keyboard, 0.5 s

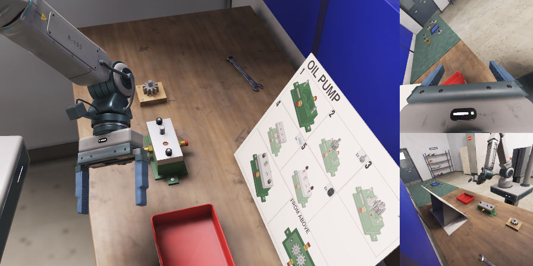R -147 666 521, 6 48 -88, -89 42 17, 110. Camera 830, 1 69 72, 100 -1 0

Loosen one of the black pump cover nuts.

> d3 f3 w9 i6 e11 l16 x73
